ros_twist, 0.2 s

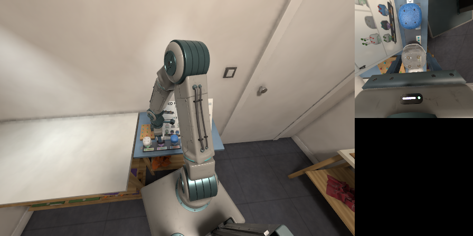R 425 29 152, 0 0 -100, -94 35 0, 65. Camera -6 116 816, 59 -29 -75, -44 -90 0

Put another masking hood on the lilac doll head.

twist: {linear: {x: 0.001, y: 0.002, z: -0.012}, angular: {x: 0.00, y: 0.00, z: 0.00}}
gripper: {position: 0.064}
